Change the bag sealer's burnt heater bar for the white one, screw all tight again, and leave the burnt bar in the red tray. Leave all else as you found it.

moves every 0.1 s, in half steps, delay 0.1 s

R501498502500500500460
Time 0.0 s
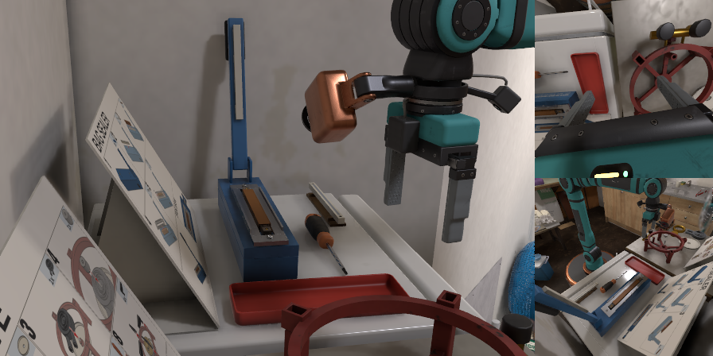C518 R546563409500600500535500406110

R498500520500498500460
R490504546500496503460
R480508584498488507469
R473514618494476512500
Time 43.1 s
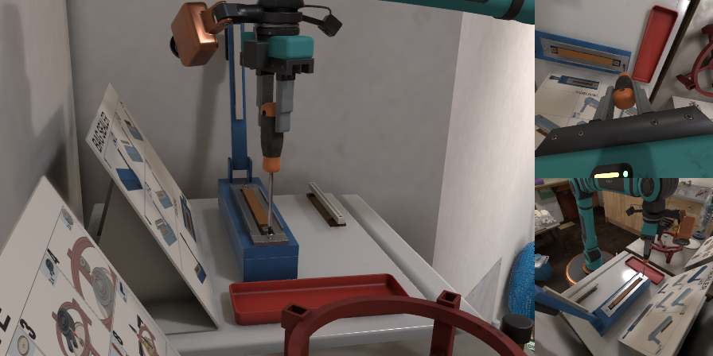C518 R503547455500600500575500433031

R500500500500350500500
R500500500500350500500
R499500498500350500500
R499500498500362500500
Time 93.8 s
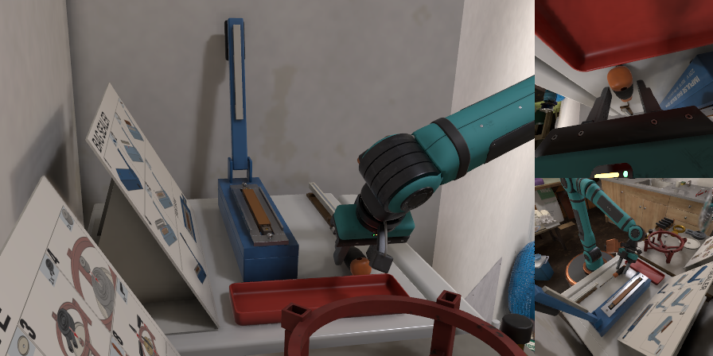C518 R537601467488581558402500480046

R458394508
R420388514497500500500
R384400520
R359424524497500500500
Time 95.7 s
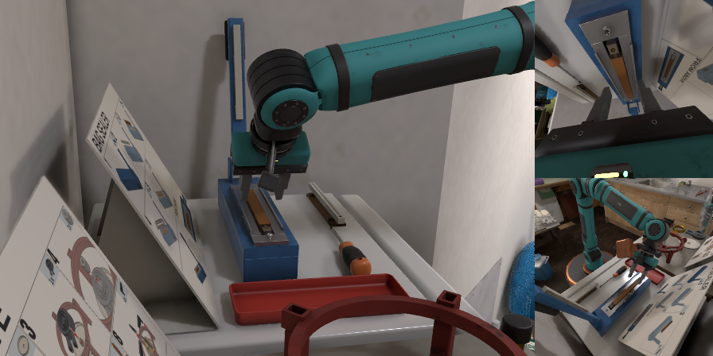C518 R499579473489583555402500480035

R500540513
R501542507
R501534502
R503524500
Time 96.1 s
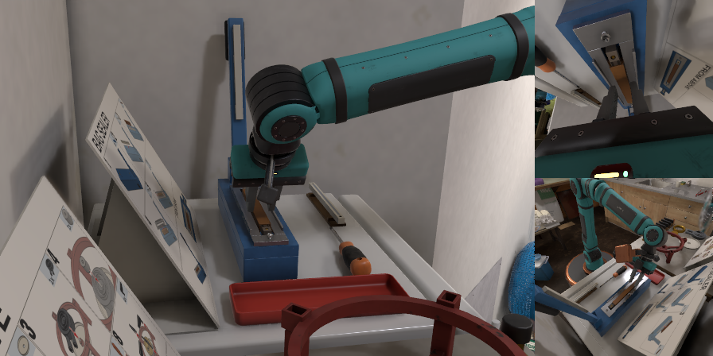C518 R498586475489583555402500480024

hold
hold
hold
R502498499
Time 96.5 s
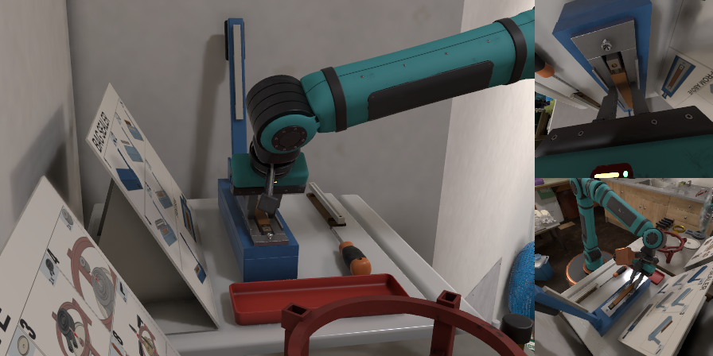C518 R498588475489583555402500480024

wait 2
R502498499500500500493
hold
R503498500500500500493
hold
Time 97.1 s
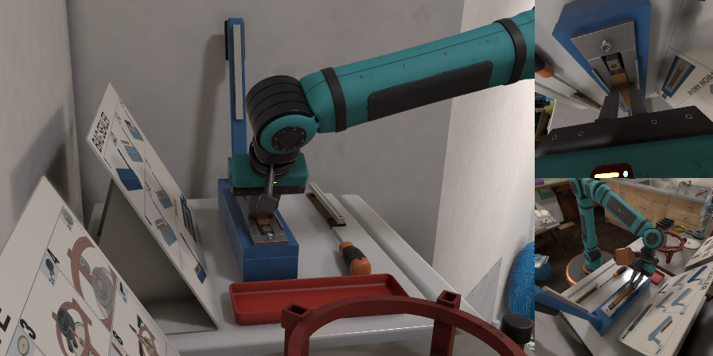C518 R498588475489583555402500480019

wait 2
R502496499
R502492499
R502488499
R503484500
R503482500
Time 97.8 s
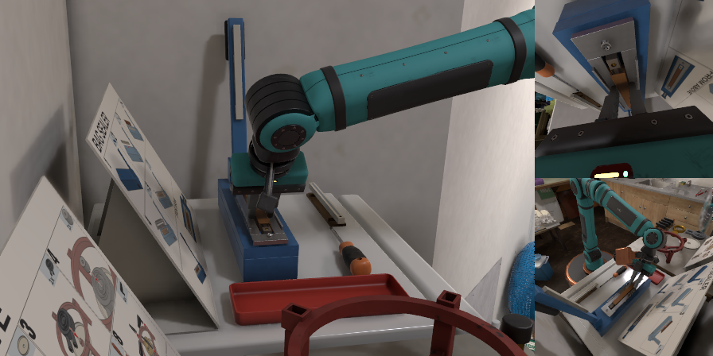C518 R498587475489583554402500480019

R503484500
hold
hold
hold
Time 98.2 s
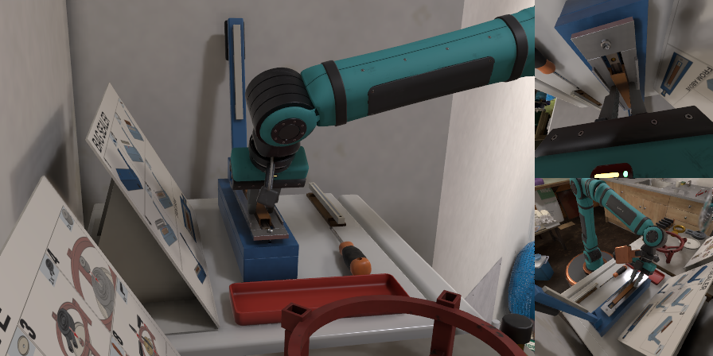C518 R498586475489583554402500480019

R502488499
R502476499
R503456500
R503436500501500502500
R508404504
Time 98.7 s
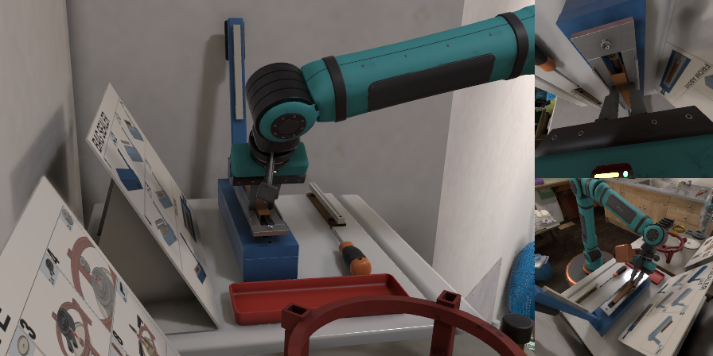C518 R498582475489583554402500480019

R515376509
R525356519
R540360532
R561404552
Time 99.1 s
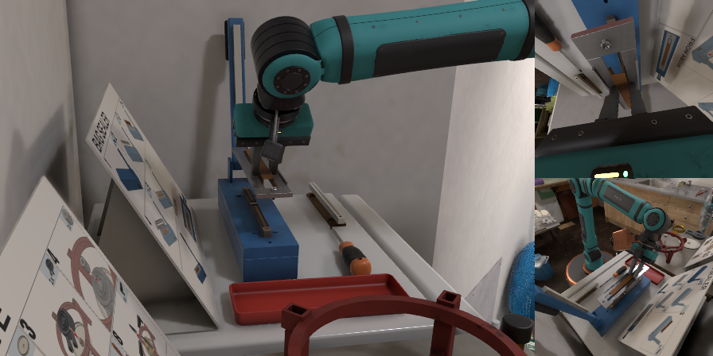C518 R500563477489583555402500480019

R577462566
R575536566
R563592555
R544630537
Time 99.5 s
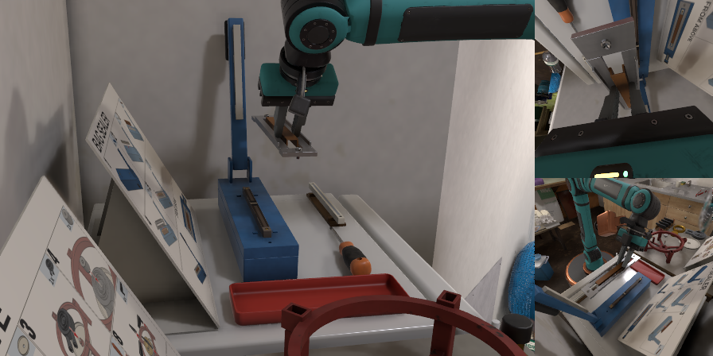C518 R511558487488583554402499480019

R533646525
R522652516
R516650510
R509632505
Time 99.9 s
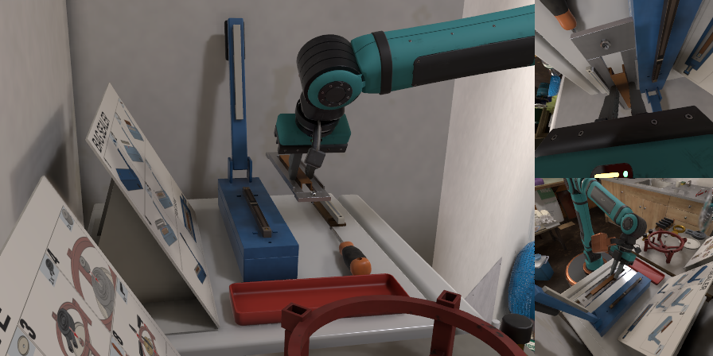C518 R516582491489583555402500480019

R507608502
R504576499
R504554499
R502534499
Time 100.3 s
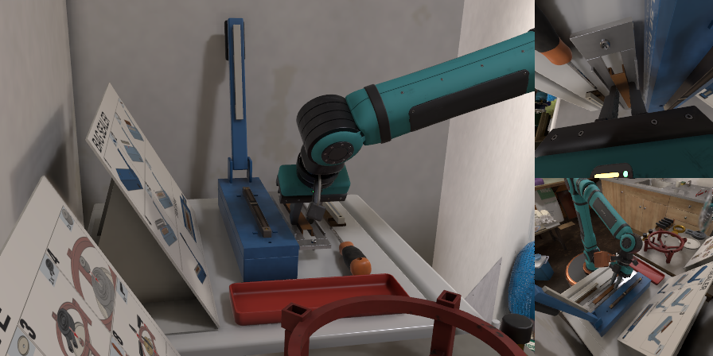C518 R517599491489583555402500480019

R503522500
hold
hold
hold
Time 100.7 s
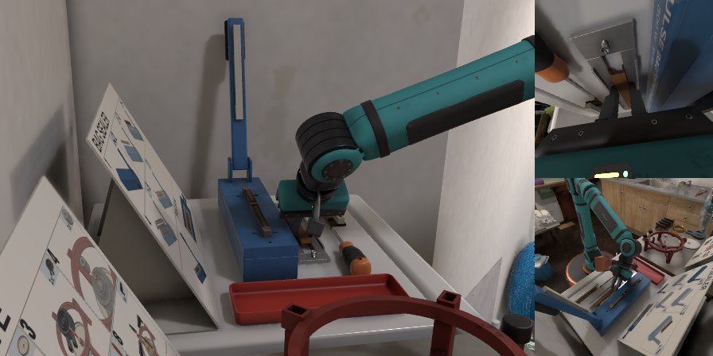C518 R517603492489583555402500480019

R502498499500500500510
R502498499500500500504
hold
hold
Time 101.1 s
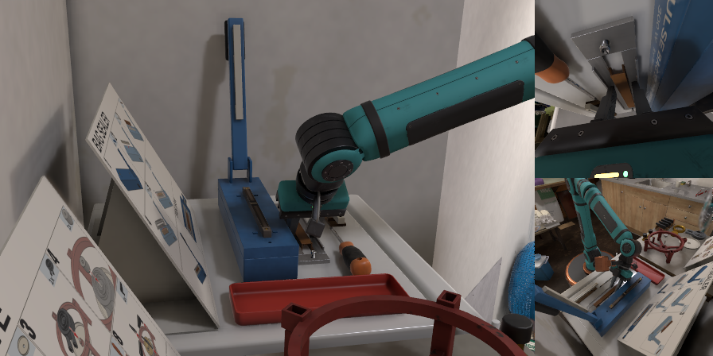C518 R517603492489583555402500480023

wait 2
R503484500
R503470500
R502448499
R498430497
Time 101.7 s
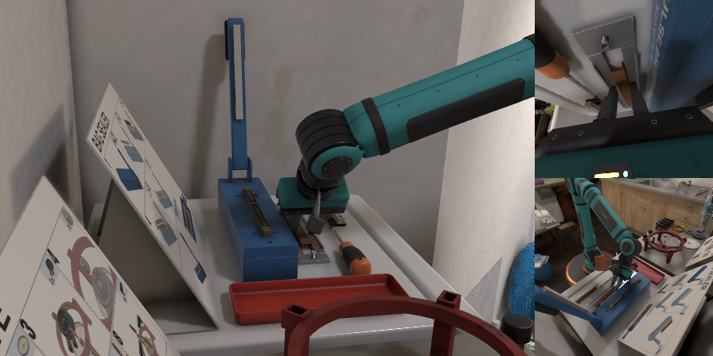C518 R517600492489583555402500480023

R481404489503500500500
R460386481506500501500
R426390467511500501500
R403412457515500503500
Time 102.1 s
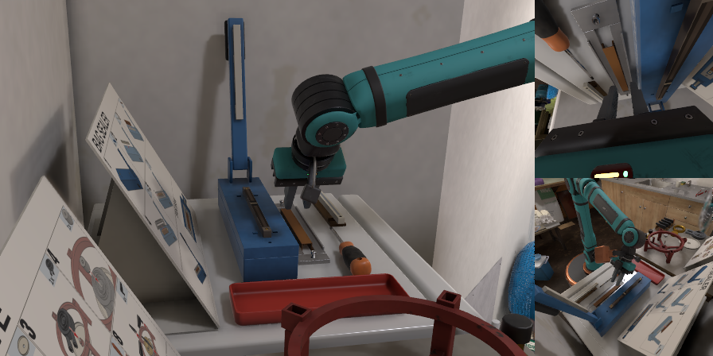C518 R511584489488582556402500480023

R404452458515500503500
R424484468512500503500
R455504482
R479510489504500502500
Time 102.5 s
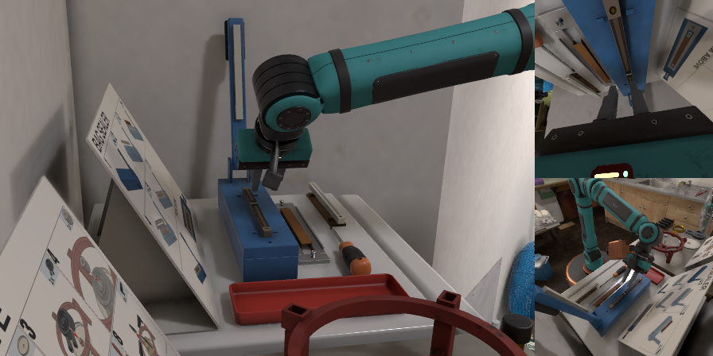C518 R498579484488577562402500480023

hold
hold
R502500499
hold
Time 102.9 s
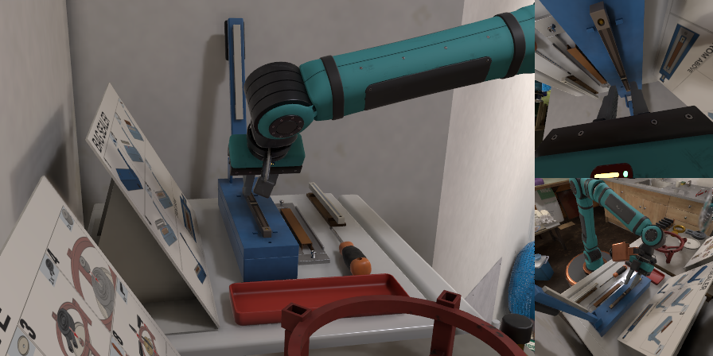C518 R497580483487577563402500480023

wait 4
R501510507500500500504
R500524513
R500538516
R500544510
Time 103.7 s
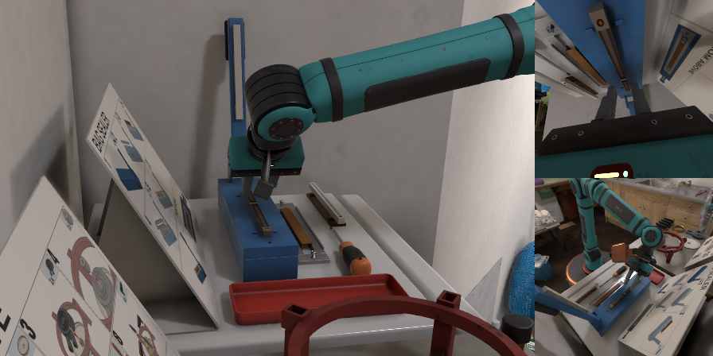C518 R496583484487577563402500480027

R502538503
R503526500
R502512499
hold
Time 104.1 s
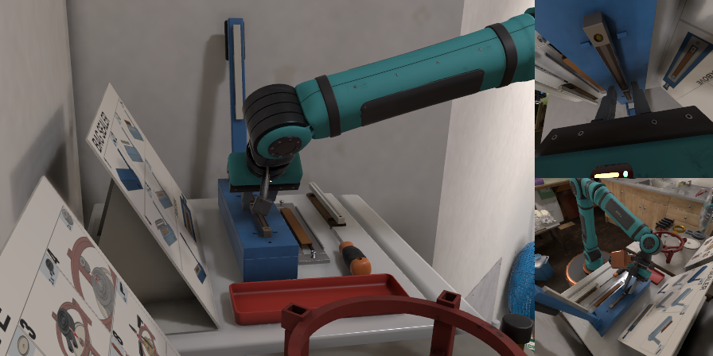C518 R496589485487577563402500480027

hold
hold
hold
R503498500500500500496
hold
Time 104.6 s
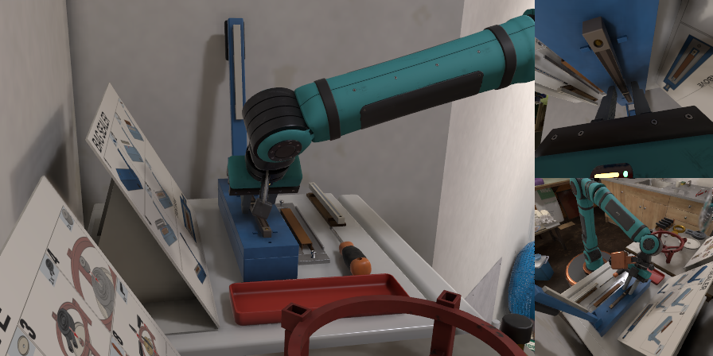C518 R496589485487577563402500480027

R503498500500500500496
R502496499501500502496
R502496499501500502496
R503496498500500500496
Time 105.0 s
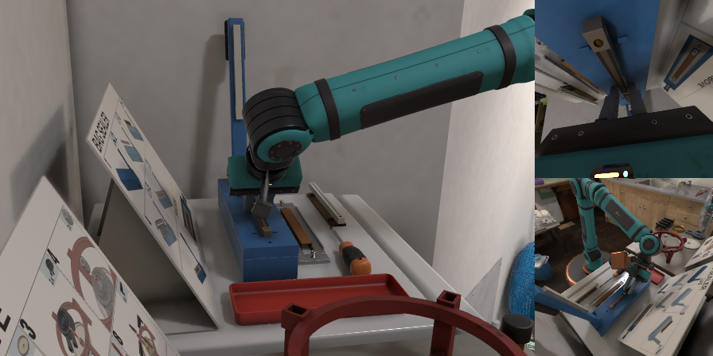C518 R496589485487577563402500480017

R503498498500500500496
R503498500500500500496
R503498500500500500496
hold
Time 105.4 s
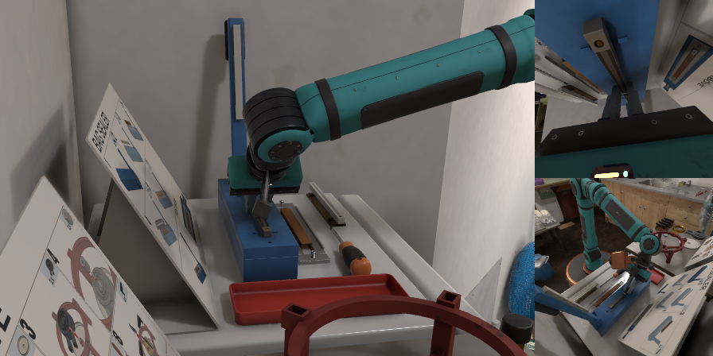C518 R496589485487577563402500480012

R502498499500500500497
R502498499500500500497
R502498499500500500497
R502498499500500500497
R502498499500500500497
R503498500500500500497
R503496500500500500497
R503488500500500500497
R502476499500500500497
R505458496501496502497
R509446488501490502497
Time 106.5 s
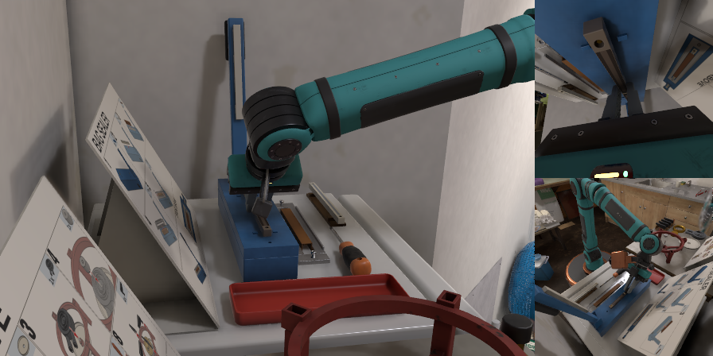C518 R496587485488577563402500480012

R520448464500468500497
R532458434500444500497
R543474413500424500497
R549486403500414500500
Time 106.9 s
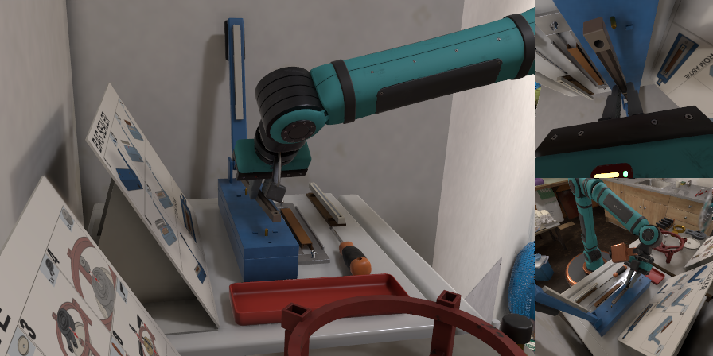C518 R499580479476577560407501462012

R551498399498410501500
R549504398498410501500
R549510398498408501500
R549514398498408501500
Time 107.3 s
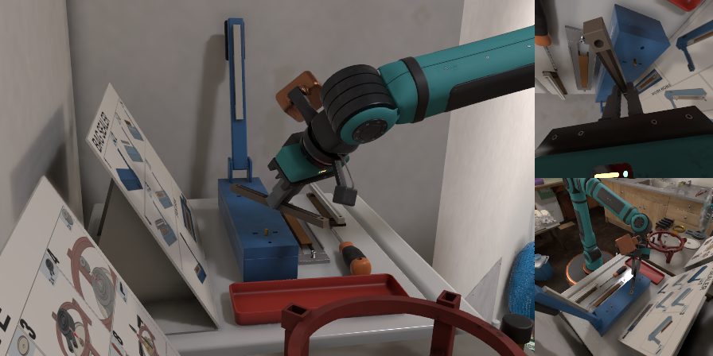C518 R507580463451577542436501424012

R549520398498408501500
R549526398498408501500
R548540399500410500500
R546552406500416500500
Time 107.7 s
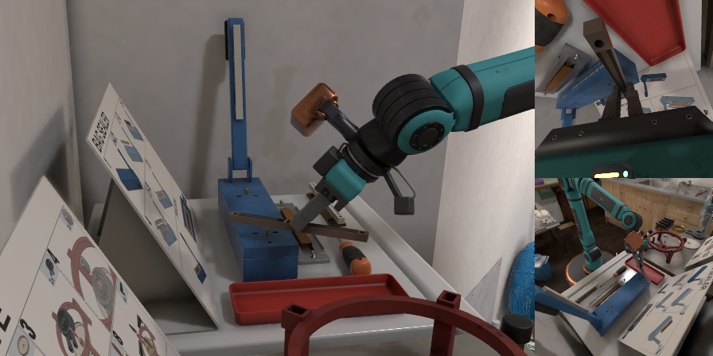C518 R514584447437577513481501402012

R537556428497434500500
R526552452497456500497
R514540476497476500497
R505530491498490501497
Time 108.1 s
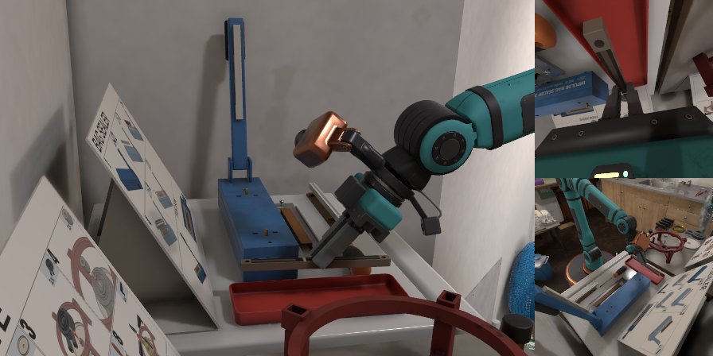C518 R520592436437577491516501401012

R503518498500496500497
R503506500500500500497
R502498499500500500497
R502496499500500500497
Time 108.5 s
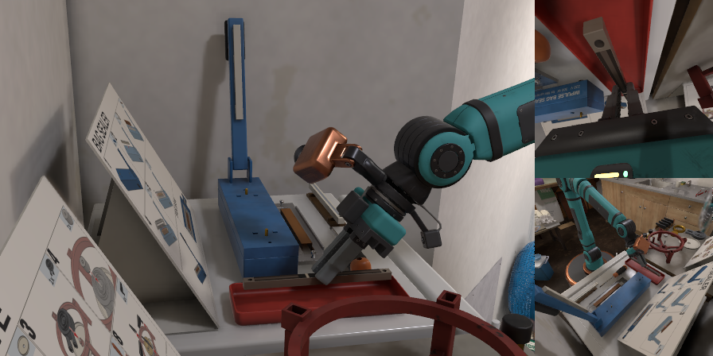C518 R520596435437577489518501402012

R502498499500500500497
R503498500500500500497
R501498502500500500497
R501496502498500501497
R501496502498500501497
R503498500500500500497
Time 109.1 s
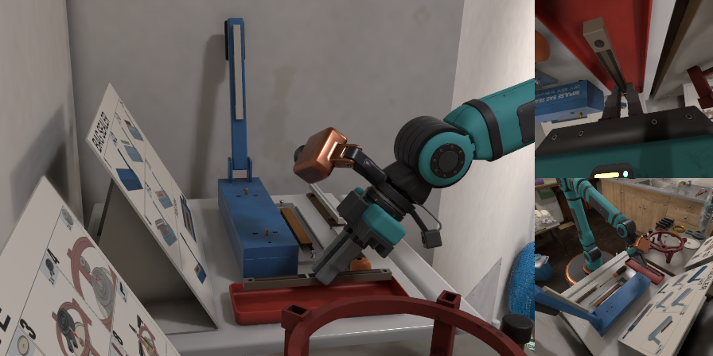C518 R520595435437577489518501402012

R503498500500500500497
R502498499500500500497
R500498500500500500497
R503498500500500500497
R503498500500500500497
R503496500500500500497
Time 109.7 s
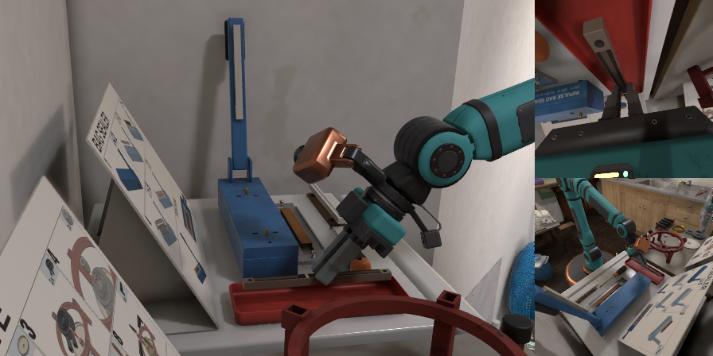C518 R520596435437577489518500402012

R501496502500500500497
R500496500500500500497
R501498502500500500497
R503498500500500500497
R503498500500500500497
R503498500500500500497
R503500500500500500497
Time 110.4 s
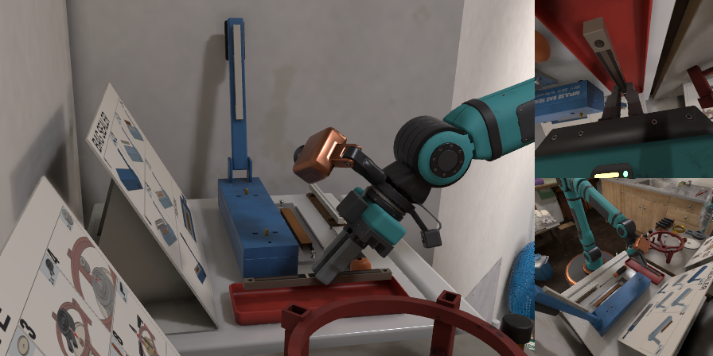C518 R520596435437577489518500402012

R506510501500500500497
R508524501498502501497
R508536501498502501497
R508540501500500500497
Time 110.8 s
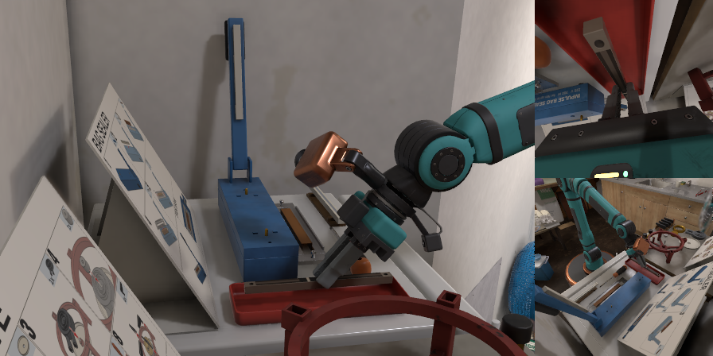C518 R521599435437577489518500402012

R506532501500500500497
R503520500500500500497
R503510500500500500497
R501504502500500500497
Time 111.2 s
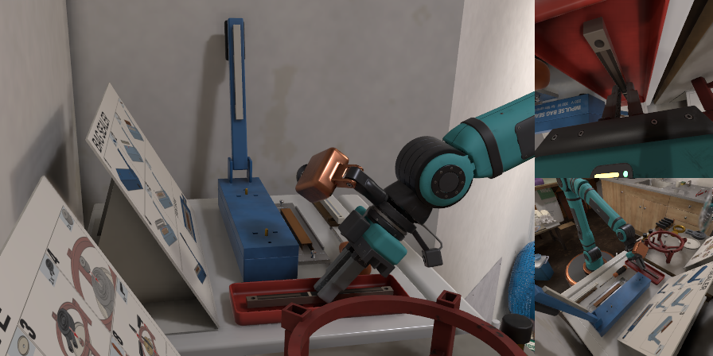C518 R521603435437577489518500402012

R501500502500500500497
R501498502500500500497
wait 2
R502498499500500500515
hold
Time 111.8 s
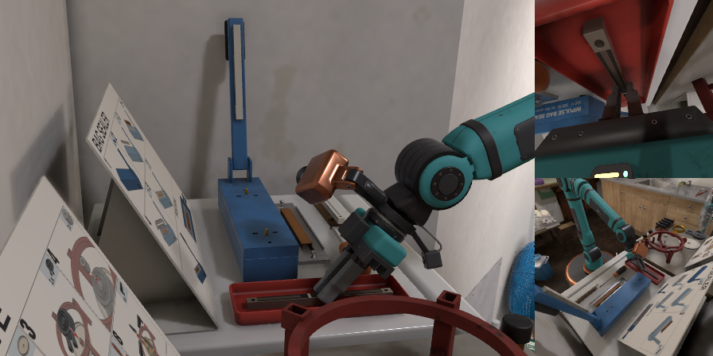C518 R521604435437577489518500402014

hold
hold
R503490500
R503478500
R502460506501502502500
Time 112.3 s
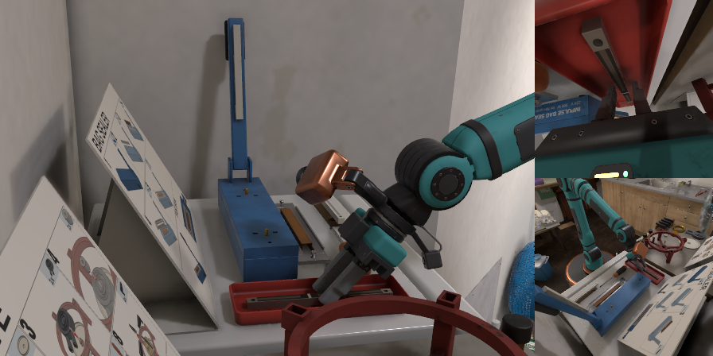C518 R521603435437577489518500402027

R504444515501506502500
R505440545500520500500
R507446586500540500500
R509462625500558500500
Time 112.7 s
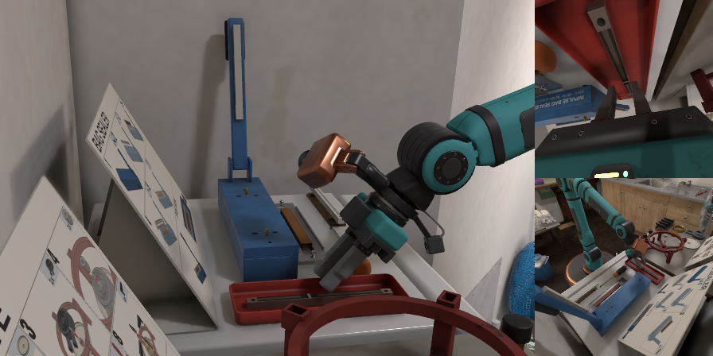C518 R521595439437577492513500401027

R512472648500568500500
R514478657501574502500
R516482660501574502500
R516486660501576502500
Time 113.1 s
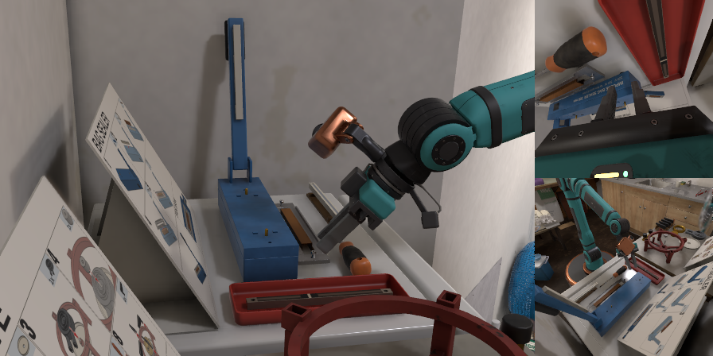C518 R523591461438577514477500403027

R518490659501576502500
R521492659503576500500
R522494658502576499500
R522494658502576499500
